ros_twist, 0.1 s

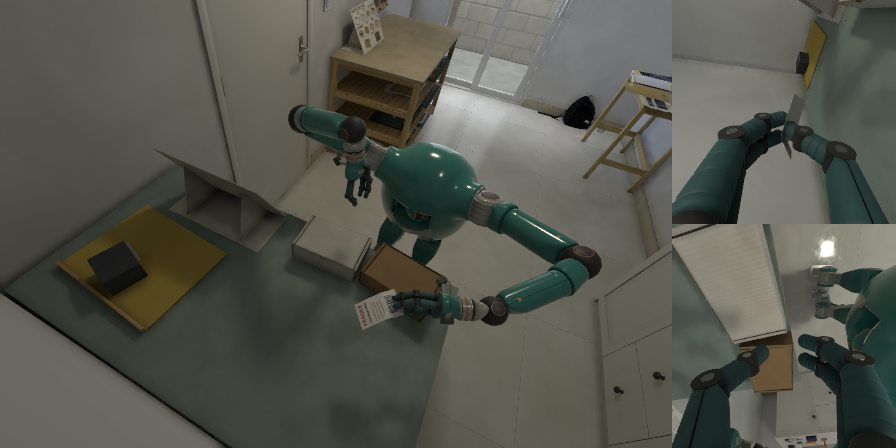R 382 -127 1087, -1 22 -98, -100 2 2, 31, tips 0 -25 145, 12 24 147, -12 23 146. L 631 147 1071, 50 -87 -5, -9 1 -100, 0, tips 0 7 144, 12 -4 146, -12 -6 145. Base. Camera 1058 184 1794, -57 -33 -75, -56 82 7

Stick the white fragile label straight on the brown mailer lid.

right_twist: {linear: {x: 0.090, y: 0.186, z: -0.074}, angular: {x: 0.20, y: 0.20, z: 0.00}}
right_gripper: {position: 0.032}
right_thumb: {thumb_x: 0.000, thumb_y: 0.000, thumb_z: 0.000}
right_index: {index_x: 0.000, index_y: 0.000, index_z: 0.000}
right_middle: {middle_x: 0.000, middle_y: 0.000, middle_z: 0.000}
left_twist: {linear: {x: -0.245, y: -0.097, z: -0.045}, angular: {x: 0.24, y: 0.06, z: -1.11}}
left_gripper: {position: 0.000}
left_thumb: {thumb_x: 0.000, thumb_y: -0.019, thumb_z: -0.020}
left_index: {index_x: 0.000, index_y: 0.020, index_z: -0.010}
left_middle: {middle_x: 0.000, middle_y: 0.020, middle_z: -0.010}
cmd_vel: {linear: {x: 0.000, y: 0.000}, angular: {z: 0.00}}
